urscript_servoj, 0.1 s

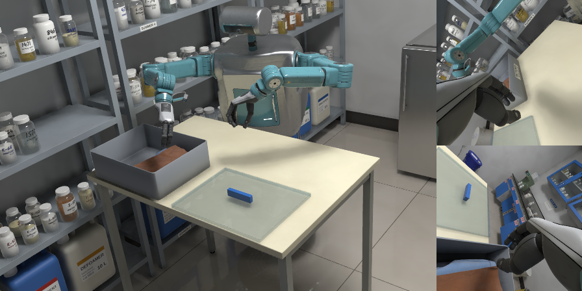R joints 117 29 -89 70 73 -58 12, 743 -166 182, 25 -16 -96, 86 50 14, 32, tips 15 23 124, 21 70 125, 4 71 125. L joints 115 37 -85 92 118 -59 -44, 561 57 176, 18 -15 -97, 5 99 -14, 22, tips 15 -28 125, 21 -65 125, 4 -66 125. Torso joints 161. Base. Camera 2209 646 953, -83 -35 -44, -33 94 -12
servoj([2.0389, 0.5071, -1.5604, 1.2222, 1.2812, -1.0071, 0.2167]) # right
rq_move(169) # right
set_thumb([0.015, 0.023, 0.124]) # right
set_index([0.021, 0.070, 0.125]) # right
set_middle([0.004, 0.071, 0.125]) # right
servoj([2.0013, 0.6478, -1.4781, 1.6110, 2.0665, -1.0264, -0.7650]) # left
rq_move(196) # left
set_thumb([0.015, -0.028, 0.125]) # left
set_index([0.021, -0.065, 0.125]) # left
set_middle([0.004, -0.066, 0.125]) # left
set_torso([0.161])
set_base([0.000, 0.000, 0.0000])

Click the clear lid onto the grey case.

servoj([2.0549, 0.4671, -1.5742, 1.2146, 1.2423, -1.0652, 0.3666]) # right
rq_move(166) # right
set_thumb([0.015, 0.022, 0.124]) # right
set_index([0.021, 0.071, 0.125]) # right
servoj([1.9796, 0.7593, -1.4699, 1.6712, 2.1072, -1.0231, -0.7536]) # left
rq_move(197) # left
set_thumb([0.015, -0.029, 0.125]) # left
set_base([0.000, 0.000, -0.0001])
